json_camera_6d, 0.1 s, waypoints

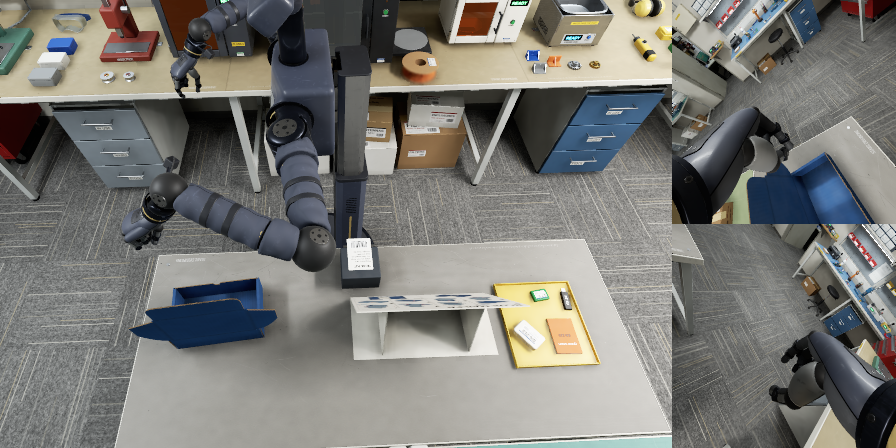R -531 -480 1470, 0 56 83, -82 47 -31, 25, tips 15 19 124, 15 75 126, 6 44 74, -10 40 66, -21 39 60. L -440 36 972, 0 56 83, 100 -7 5, 0, tips 10 -45 121, 21 -51 124, 6 -44 65, -10 -42 58, -22 -41 53. Base. Camera 1186, 0 -56 -83
{"right": {"position": [-0.531, -0.480, 1.470], "rotation": [0.567, 0.685, -0.458, -0.824, 0.472, -0.314], "gripper": 0.025, "thumb": [0.015, 0.019, 0.124], "index": [0.015, 0.075, 0.126], "middle": [0.006, 0.044, 0.074], "ring": [-0.010, 0.040, 0.066], "little": [-0.021, 0.039, 0.060]}, "left": {"position": [-0.440, 0.036, 0.972], "rotation": [-0.082, -0.829, 0.554, 0.997, -0.066, 0.049], "gripper": 0.000, "thumb": [0.010, -0.045, 0.121], "index": [0.021, -0.051, 0.124], "middle": [0.006, -0.044, 0.065], "ring": [-0.010, -0.042, 0.058], "little": [-0.022, -0.041, 0.053]}, "base": [0.000, 0.000, 0.000]}

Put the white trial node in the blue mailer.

{"right": {"position": [-0.531, -0.480, 1.471], "rotation": [0.567, 0.685, -0.458, -0.824, 0.473, -0.313], "gripper": 0.025, "thumb": [0.016, 0.019, 0.124], "index": [0.016, 0.074, 0.125], "middle": [0.006, 0.044, 0.073], "ring": [-0.010, 0.041, 0.065], "little": [-0.022, 0.039, 0.059]}, "left": {"position": [-0.441, 0.036, 0.973], "rotation": [-0.074, -0.830, 0.552, 0.997, -0.057, 0.047], "gripper": 0.000, "thumb": [0.013, -0.053, 0.118], "index": [0.022, -0.041, 0.120], "middle": [0.006, -0.044, 0.067], "ring": [-0.010, -0.042, 0.060], "little": [-0.021, -0.040, 0.054]}, "base": [-0.084, 0.000, -0.003]}
